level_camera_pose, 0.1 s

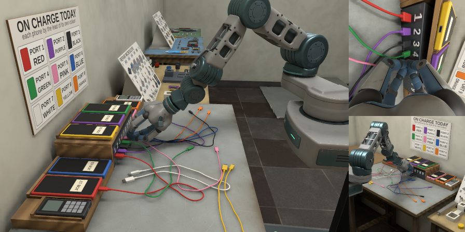R -140 479 877, -76 64 5, -40 -54 74, 3, tips 0 -12 158, 10 0 160, 0 10 159, -12 0 157. Base. Camera 530, 0 42 91, 100 0 0
R465620469424564505460446574003t500500500i500500500m500500500r500500500 B500500500

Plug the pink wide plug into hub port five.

R465619469423564505461446574000t500502498i493500495m500493495r504500498
